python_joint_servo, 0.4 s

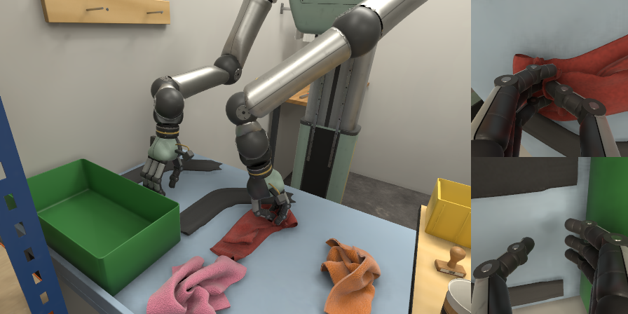R joints 17 11 -2 73 -55 -77 55, 567 -253 69, 14 0 -99, 99 -1 14, 40, tips 0 -29 145, 23 28 146, 0 28 146, -23 28 146. L joints 62 -14 -122 32 -73 10 -76, 455 36 33, -26 22 -94, 73 -59 -34, 0, tips 0 4 142, 23 -1 143, 0 -13 148, -23 -2 144. Torso joints 941. Base. Camera 1044 272 506, -76 -47 -44, -55 83 5
right.servo_j([0.305, 0.191, -0.028, 1.281, -0.963, -1.335, 0.957])
right.gripper.move(0.040)
right.move_thumb(0.000, -0.029, 0.145)
right.move_index(0.023, 0.028, 0.146)
right.move_middle(0.000, 0.028, 0.146)
right.move_ring(-0.023, 0.028, 0.146)
left.servo_j([1.087, -0.253, -2.137, 0.551, -1.281, 0.169, -1.326])
left.gripper.move(0.000)
left.move_thumb(0.000, 0.004, 0.142)
left.move_index(0.023, -0.001, 0.143)
left.move_middle(0.000, -0.013, 0.148)
left.move_ring(-0.023, -0.002, 0.144)
torso.move(0.941)
base.move(0.000, 0.000, 0.000)

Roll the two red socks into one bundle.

right.move_thumb(0.000, -0.030, 0.145)
left.servo_j([1.093, -0.239, -2.128, 0.576, -1.281, 0.157, -1.318])
left.move_thumb(0.000, -0.004, 0.138)
left.move_index(0.023, -0.002, 0.143)
left.move_middle(0.000, 0.000, 0.143)
left.move_ring(-0.023, -0.002, 0.143)
